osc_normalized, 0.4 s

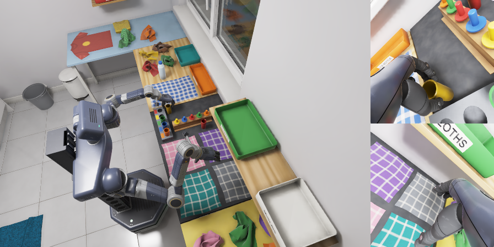R 558 -193 273, 0 0 -100, 100 0 0, 96, tips 15 -12 123, 21 106 124, 4 106 125, -13 107 122, -28 104 102. L 469 389 74, 0 1 -100, -100 0 0, 32, tips 15 -20 124, 24 -65 125, 7 -69 125, -10 -40 65, -21 -39 59. Base. Camera 361 -652 1338, 12 56 -82, 95 -29 -6

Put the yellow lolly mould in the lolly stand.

[0.000, 0.000, 0.000, 0.000, 0.000, 0.000, -1.00, 0.000, 0.000, 0.000, 0.000, 0.000, 0.000, 0.000, 0.000, 0.000, 0.000, 0.000, 0.000, 0.000, 0.000, 0.000, -0.012, -0.005, 0.303, 0.000, 0.000, 0.000, 0.65, 0.000, -0.006, 0.000, -0.002, 0.014, -0.004, 0.000, 0.009, -0.002, 0.000, 0.001, -0.016, 0.004, -0.003, -0.016, 0.000, 0.000, 0.000]
